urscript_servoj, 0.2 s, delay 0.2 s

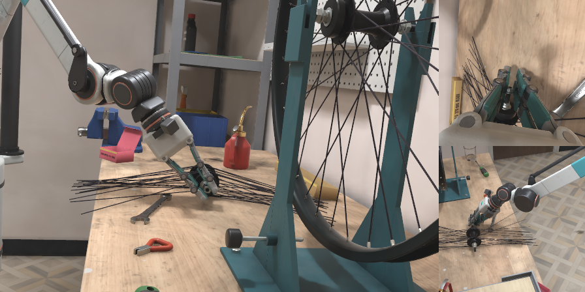R joints -4 33 133 17 51 -128, 791 112 40, 61 27 -75, -58 -49 -65, 14. Torso joints 18. Camera 1302 -673 275, -52 84 -15, 84 54 10
servoj([-0.0702, 0.5791, 2.3289, 0.2988, 0.8930, -2.2424])
rq_move(225)
set_torso([0.018])

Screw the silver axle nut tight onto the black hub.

servoj([-0.2113, 0.7966, 1.9547, -0.1876, 1.5046, -2.0608])
rq_move(255)
